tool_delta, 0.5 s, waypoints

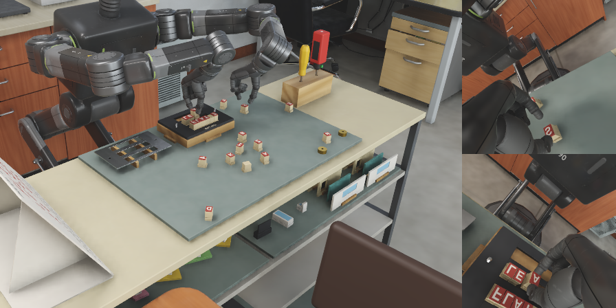R -74 713 1416, 9 99 -9, -70 13 71, 5, tips 15 33 124, 15 62 125, 7 45 62, -10 42 56, -22 42 51. L 76 730 1542, -1 100 0, 82 1 -57, 15, tips 15 -26 124, 15 -68 125, 6 -44 74, -10 -41 66, -21 -39 59. Base. Camera 793, 2 52 85, 100 -4 0

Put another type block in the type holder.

R503499503498501500495t501514495i502486495m500500500r500500500l500500500 L499500500500500500501t500500500i500501500m500500500r500500500l500500500 B500500500
